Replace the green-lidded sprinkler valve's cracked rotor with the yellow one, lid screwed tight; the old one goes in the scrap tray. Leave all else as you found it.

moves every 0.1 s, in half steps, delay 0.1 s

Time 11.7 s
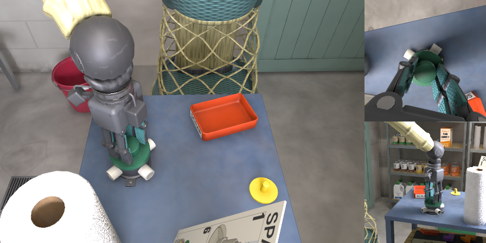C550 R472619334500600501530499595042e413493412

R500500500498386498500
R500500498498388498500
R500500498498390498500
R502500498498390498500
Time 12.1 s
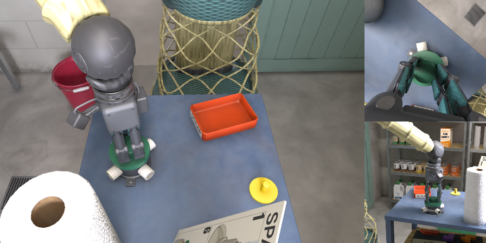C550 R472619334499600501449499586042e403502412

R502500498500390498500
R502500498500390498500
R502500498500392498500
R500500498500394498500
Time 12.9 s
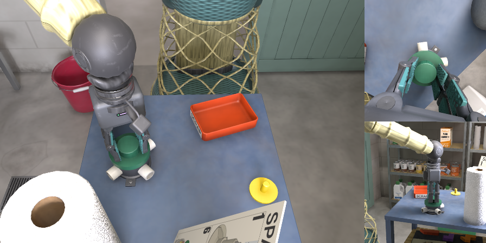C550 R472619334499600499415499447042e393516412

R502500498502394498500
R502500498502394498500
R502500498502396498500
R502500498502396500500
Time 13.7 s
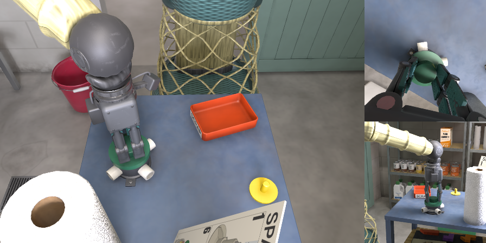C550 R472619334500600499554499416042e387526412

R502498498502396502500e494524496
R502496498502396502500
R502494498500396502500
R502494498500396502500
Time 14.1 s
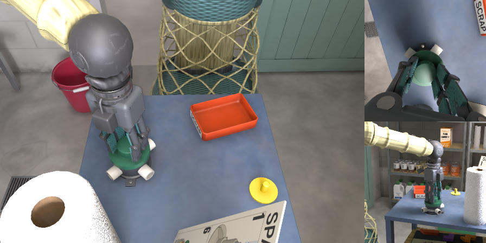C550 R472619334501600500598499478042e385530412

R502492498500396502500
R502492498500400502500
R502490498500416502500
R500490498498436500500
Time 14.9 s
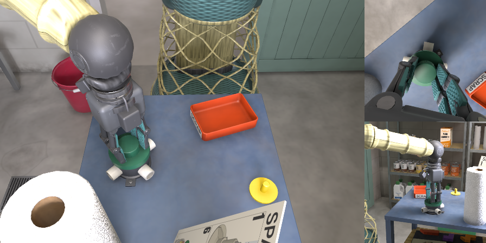C550 R472619334500600501578499563042e385533412

R502496498498550502500
R500496498500576500500
R500500500500594500500e502492500
R500500500500600502500
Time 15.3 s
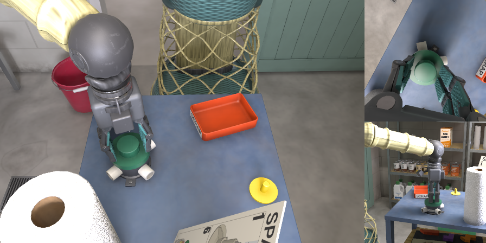C550 R472619333500600500599500514057e385531412

R500500502500602502500
R502498500500602500500
R502498500500602500500
R500500502500602500500
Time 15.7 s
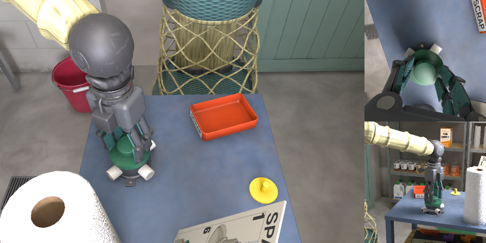C550 R472619334500600500580500440057e387528412

R502498500500602500500
R500498500500602500500
R500500500500602500500e506484502
R500500502500602500500
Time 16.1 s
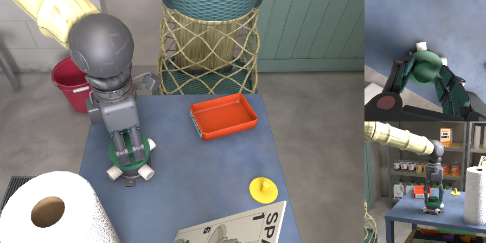C550 R472619333500600500514500401057e388523412

R502498502500600500500
R502498500500600502500
R502498500502602500500
R500500500502602500500
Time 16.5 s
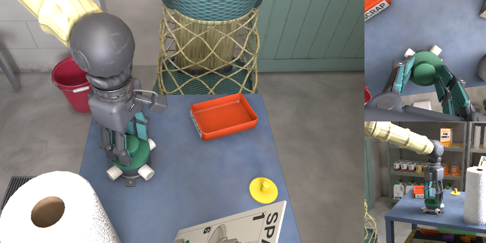C550 R472619334500600500441500420057e391519412

R500500500500602500500e512480500
R502498500500602500500
R500500502500602502500
R500498500500602502500
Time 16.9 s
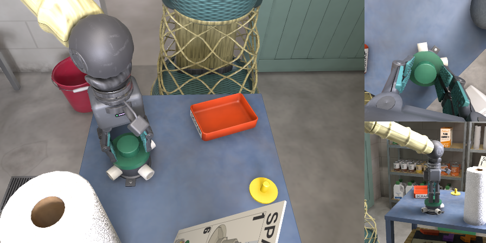C550 R472619334500600500401500485057e394513412

R502500500500602500500
R500498500500604500500
R500498502500606500500
R502498500500606502500
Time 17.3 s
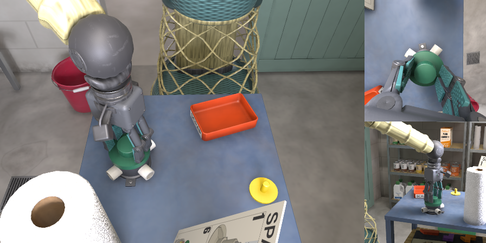C550 R472619334500600500420500561057e399506412

R502500500500606502500
R502500500500606500500
R500500502500606500500
R500498500500608500500
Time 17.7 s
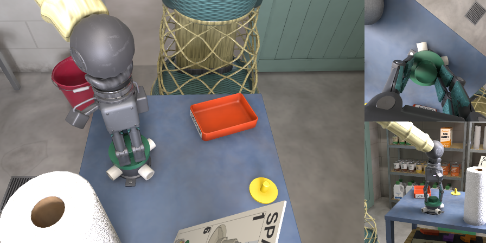C550 R472619334500600500490500599057e407498412

R502498500500608500500
R500498500502590500500e536468501
R500500502502566500500
R500500500500536502500
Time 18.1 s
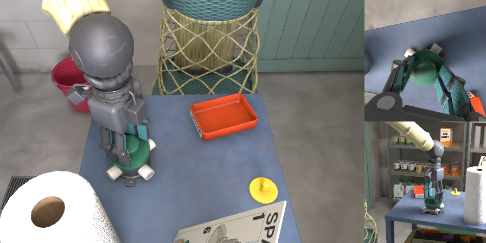C550 R472619334501600500555499584057e415490412

hold
hold
R500500500500500500500
R500500500
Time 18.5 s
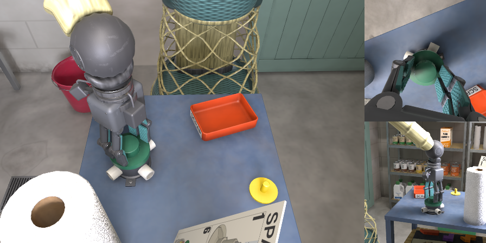C550 R472619334500600500559500581057e417489412

R500500500500496500460
R498500500500478500460
R498500500500454500460
R500500500500424500460
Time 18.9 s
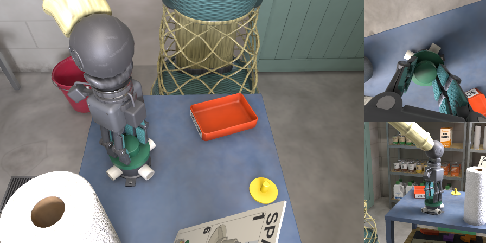C550 R472619334500600500544500590043e414491412

R498498498500400500490
R498498498500392498490
R498498498500392498490
R498498498500392498500
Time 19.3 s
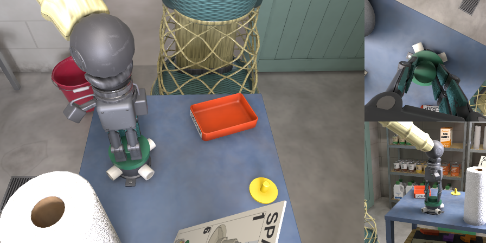C550 R472619334500600500468500595043e404500412

R500498498500392498500
R500498498500392498500
R500498498500392498500
R498498498500394498500
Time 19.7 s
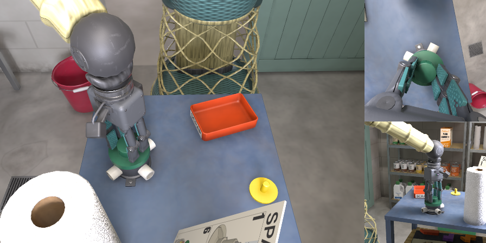C550 R472619334499600500409499541043e398508412

R498498498500394498500
R500498498500396498500
R500498498500398498500
R500498498500398498500
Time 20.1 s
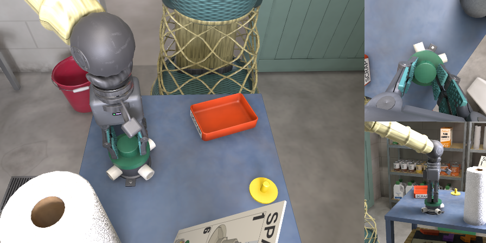C550 R472619334499600500407499464043e393515412

R500498498500396498500
R500498498502396498500
R500498498502398498500
R500498498502398498500
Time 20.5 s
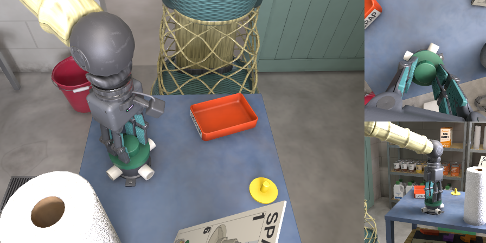C550 R472619334500600499459499409043e390520412

R500498498502396500500
R500498500502396500500
R500498500502398500500
R500498500502398500500
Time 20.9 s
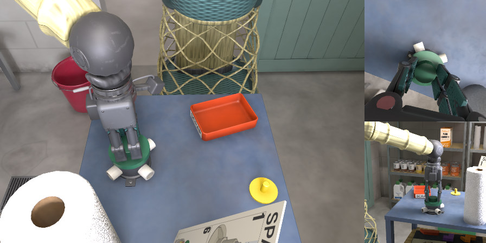C550 R472619334500600499536499407043e388525412

R500496500502398500500
R500496500502398500500
R500494500500398500500e492524498
R500494500500398500500
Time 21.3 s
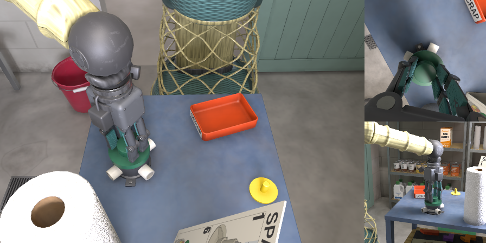C550 R472618334500600500591500459043e386529412

R500492500500398500500
R500492500500398500500
R500490500500400500500
R500488500500414500500
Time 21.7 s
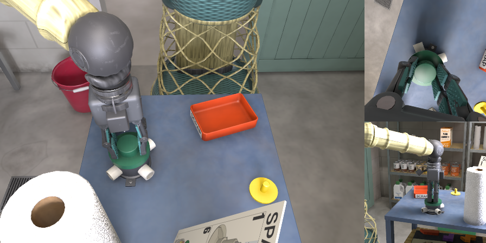C550 R472618334500600500594500534043e385532412

R500488500500434500500
R500488500500460500500
hold
hold
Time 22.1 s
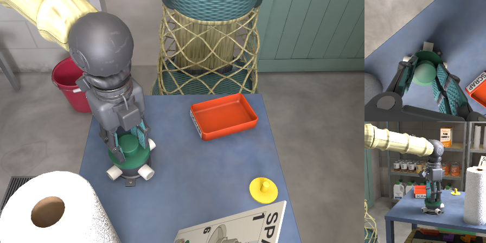C550 R472618334500600500578500563043e384533412

R500492500500524500514
R500496500500552500500
R500498500500576500500
R500502502500592502500
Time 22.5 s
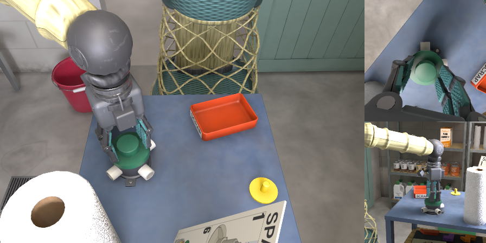C550 R472618334500600500595500532057e385532412

R500502500500600500500e504492500
R502498500500602500500
R500500500502602500500
R502498500500602500500
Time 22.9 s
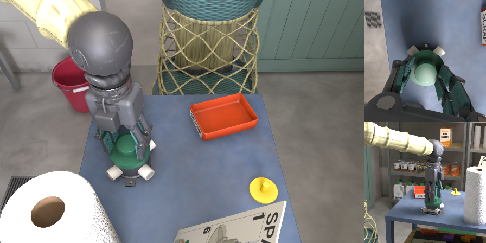C550 R472618334500600500590500457057e386529412

R502500502500602500500
R502498500500600500500
R500498500500600500500
R500500500500602500500
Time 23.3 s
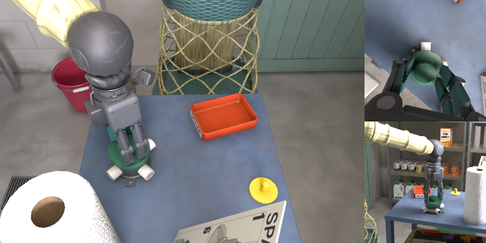C550 R472618334500600500534500406057e388525412

R500498500500602500500e506486500
R502498500500602500500
R500500500500600500500
R500500502500600500500
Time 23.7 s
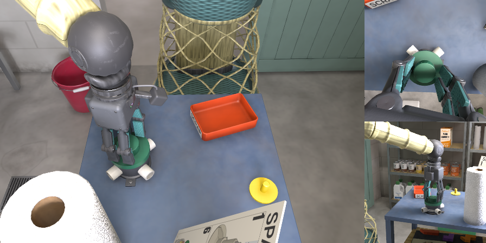C550 R472618334500600500458500409057e390521412

R502498500500602500500
R500498500502602500500
R500498500502602500500
R502500502500600500500
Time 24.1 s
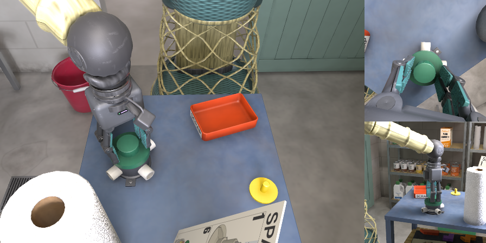C550 R472618334500600500406501465057e393515412

R500500500500600502500
R500498500500602502500
R502498500500604500500
R502498500500606500500
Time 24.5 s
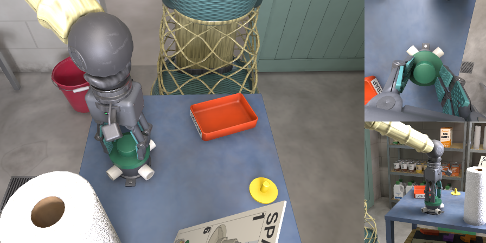C550 R472618334500600500409500542057e397509413

R500500500500606500500
R500500500500606500500
R500498502500606502500e528468501
R502498502502606502500
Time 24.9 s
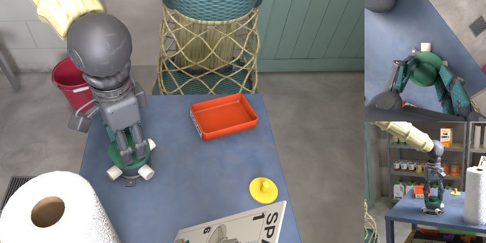C550 R471618334500600500468500595057e403501413

R502500500500608500500
R500498500500608500500
R500498500500590500500
R500498500500566500500
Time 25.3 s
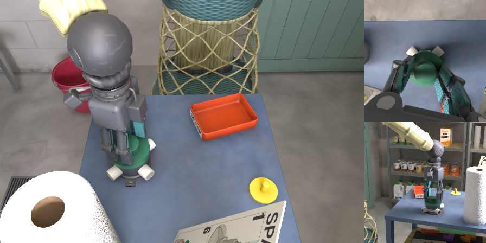C550 R472618334500600500544500590057e411493413

R500500500500536500500
hold
hold
R502500500500476502460
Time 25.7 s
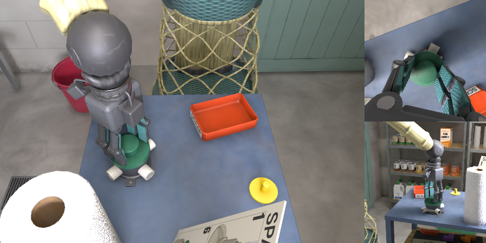C550 R471618334500600500557500582057e413491413

R502500500500448502460
R500500502500420500460
R500498500500400498460
R500498498500392500490
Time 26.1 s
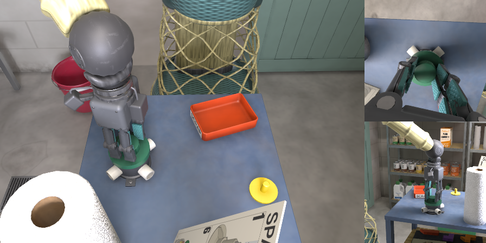C550 R472618334500600500505500600043e407497413

R500498498500392500490
R500498498500392498490
R500498498500392498500
R500498500500394498500
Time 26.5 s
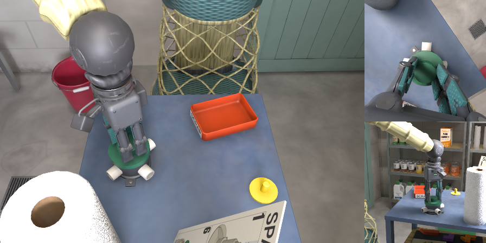C550 R472618334499600500430500571043e399506413

R500498500500394498500
R500498498500394498500
R500498498500396498500
R500498498500398498500
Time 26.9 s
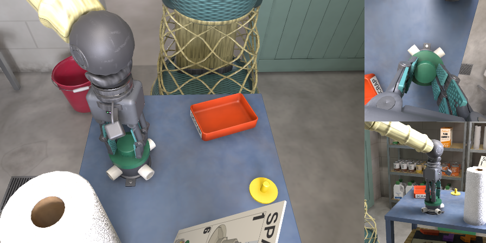C550 R472618334500600500400500499043e394513413

R500498500500400500500
R500498500500398500500
R500498498502398500500
R500498498502398500500
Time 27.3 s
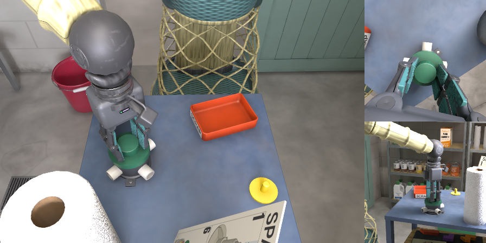C550 R472618334500600500430500429043e391518413

R500498500500398500500
R500498500500398500500
R500498500502398500500
R500498500500400500500
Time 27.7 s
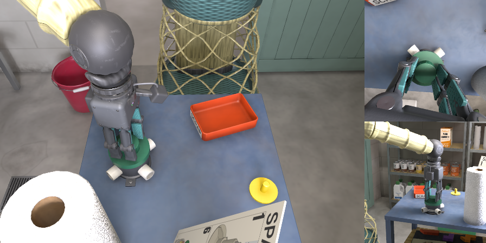C550 R472618334500600500500500400043e388523413

R500498500500400500500
R500498500500398500500
R500496500500398500500e492524498
R500496500500398500500
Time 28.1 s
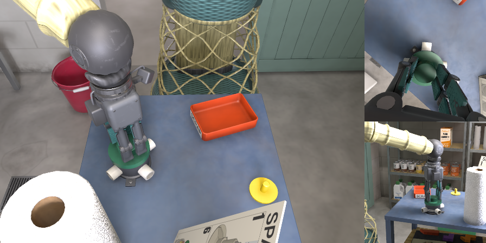C550 R472618334500600500570500429043e386528413

R500494500500398500500
R500494500500398500500
R500492500500398500500
R500492500500398500500
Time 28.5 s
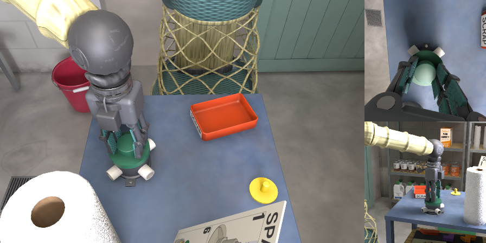C550 R472618334500600500600500499043e385531412

R500490500500400500500
R500488500500416500500
R500488500500438500500
R500488500500464500500
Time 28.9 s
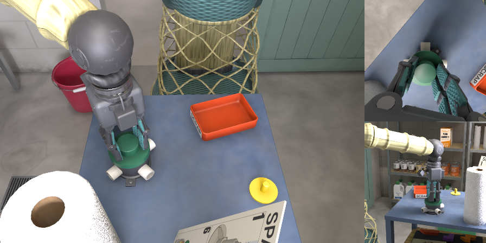C550 R472618334500600500582500558043e384533412

hold
hold
R500492500500524500514
R500496500500550500500
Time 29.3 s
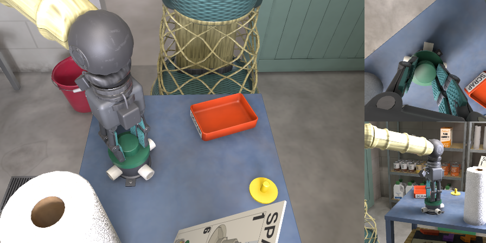C550 R472618334500600500582500557046e384533412

R502498500500576500500e502494500
R502504500500594500500
R500502500500600500500
R500498502500602500500
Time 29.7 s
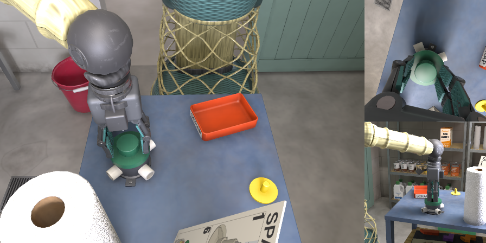C550 R472618334500600500600500494057e385531412

R502498502500602500500
R502500500502600500500
R500500500502600500500
R500498500500602500500e506488500
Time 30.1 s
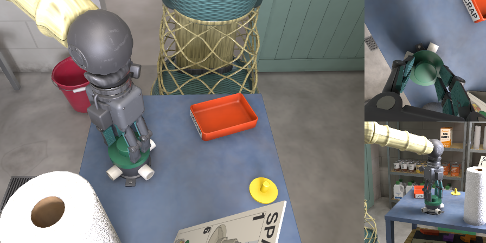C550 R472618334500600500567500426057e387527412

R502498500500602500500
R502500500500602500500
R500498500500602502500
R500498502500600500500
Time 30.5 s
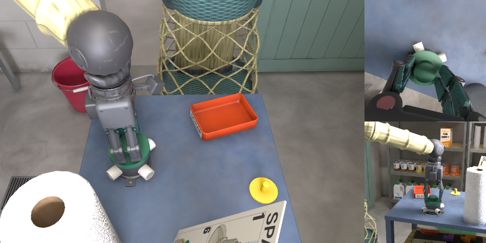C550 R472617334500600500495500400057e388523413

R502500500500600500500
R500500500500602500500
R502498500500602500500
R500498502500602500500e510482500
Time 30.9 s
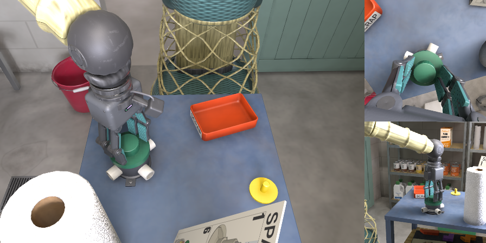C550 R472618334500600500426500432057e391518413

R500498500500600500500
R502500500500600500500
R502498500500602500500
R500498500500602500500
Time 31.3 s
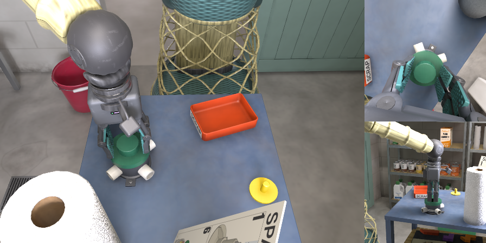C550 R472617334500600500400500503057e394513413

R500500500502604500500
R500500500502606502500
R502498500500606502500
R502498500500606500500
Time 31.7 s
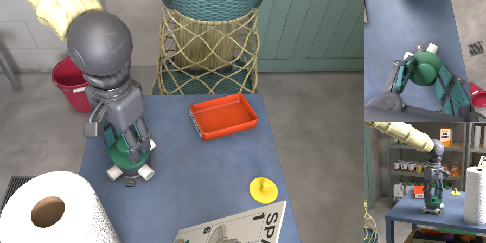C550 R472618333500600500433500574057e399505413

R500500502500606500500
R500500500500606500500
R500498500500608502500
R500498500500608502500
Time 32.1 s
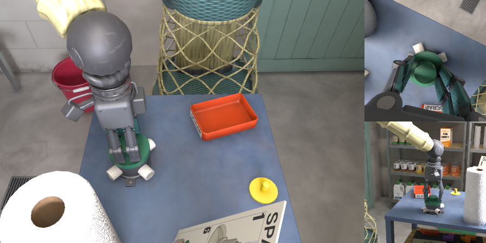C550 R472618334500600500509500600057e407497413

R502498500500590500500
R500498500500564500500
R500500500500536500500
hold
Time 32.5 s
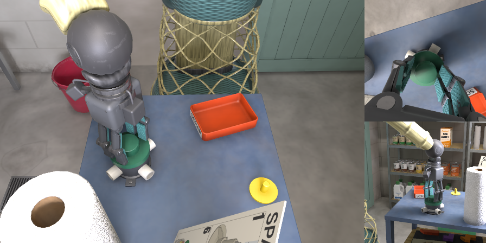C550 R472617333500600500557500582057e413491413

R500500502
hold
R500498500500496500460
R502498500500478500460e484514498
